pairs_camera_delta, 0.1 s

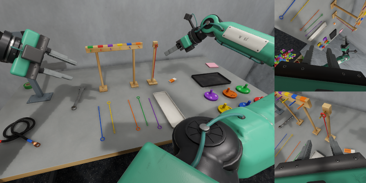R 167 -205 682, -65 28 71, 57 -44 69, 50. L -202 -65 398, 67 25 70, 25 -96 11, 36. Camera 498, 0 -80 -60

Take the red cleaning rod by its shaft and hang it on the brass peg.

R: position x=+2 y=-6 z=-10 rotation rx=-0.2 ry=-0.1 rz=-0.1 | L: position x=+0 y=+0 z=+1 rotation rx=+0.0 ry=+0.0 rz=-0.1
